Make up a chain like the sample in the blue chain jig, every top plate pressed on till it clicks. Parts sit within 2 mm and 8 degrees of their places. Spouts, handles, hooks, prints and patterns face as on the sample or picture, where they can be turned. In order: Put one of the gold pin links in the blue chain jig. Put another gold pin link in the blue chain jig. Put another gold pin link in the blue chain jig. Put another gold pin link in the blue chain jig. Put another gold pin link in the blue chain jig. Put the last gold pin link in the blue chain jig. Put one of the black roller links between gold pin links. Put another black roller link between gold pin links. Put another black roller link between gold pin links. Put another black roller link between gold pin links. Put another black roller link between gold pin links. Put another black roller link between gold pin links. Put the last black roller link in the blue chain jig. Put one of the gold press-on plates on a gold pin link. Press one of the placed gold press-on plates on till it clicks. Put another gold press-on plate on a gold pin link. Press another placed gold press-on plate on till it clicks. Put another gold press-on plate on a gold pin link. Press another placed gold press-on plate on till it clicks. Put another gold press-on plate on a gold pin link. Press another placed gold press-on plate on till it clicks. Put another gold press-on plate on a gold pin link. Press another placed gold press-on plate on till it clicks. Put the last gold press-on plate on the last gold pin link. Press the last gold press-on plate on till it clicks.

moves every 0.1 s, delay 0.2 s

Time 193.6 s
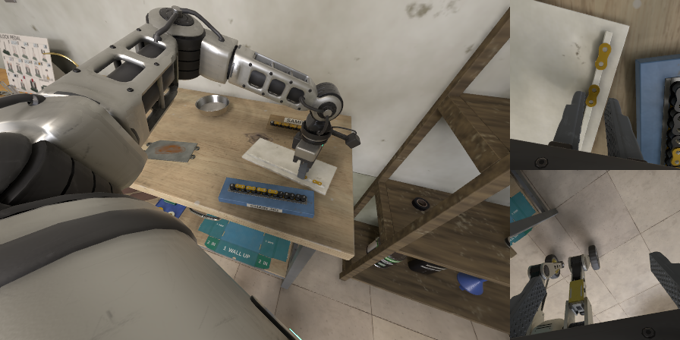C548 R606551252500600500578500438110e604488180 L534599337500600499448499415022e466521340 E539548

hold
L499505500500498500500
L499509500
L499509500
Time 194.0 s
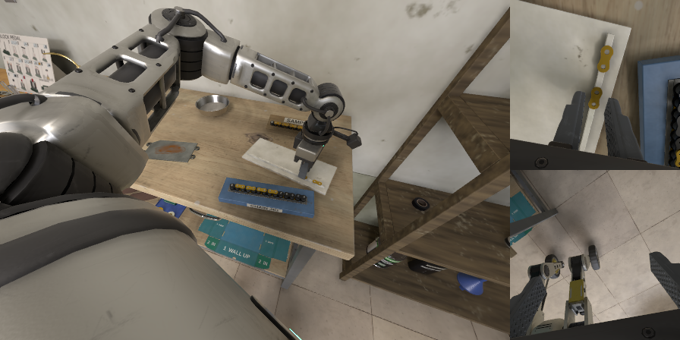C548 R606551252500600500578500438110e604488180 L535599338500600500446500416022e467521340 E539548

L500506500500499500500
L500503500
hold
L500500500500500500478
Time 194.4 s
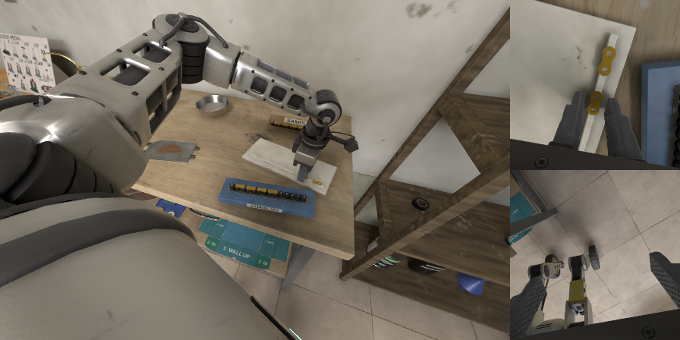C548 R606551252500600500578500438110e604488180 L535603338500600500448500414022e468522341 E539548

hold
hold
hold
hold
hold
